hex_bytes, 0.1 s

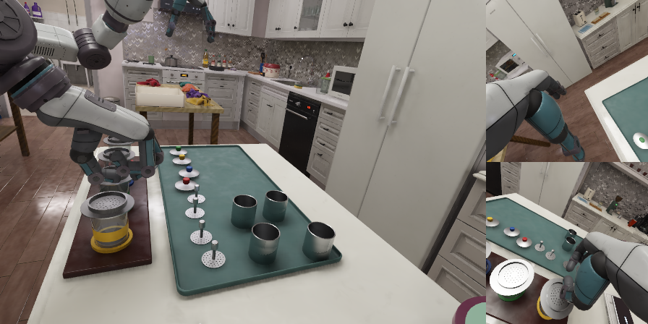R -174 224 392, 2 99 13, 94 -6 35, 2, tips 24 42 133, 27 75 136, 9 54 90. L -183 -31 992, 0 100 0, -92 0 -38, 119, tips 22 14 152, 30 -130 154, 6 -130 154. Camera 353, 4 39 92, 99 -11 0

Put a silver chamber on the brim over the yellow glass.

8008017FB800800800FAA8008008008008008008007FF811800800800800800800000800800800800800800800800800
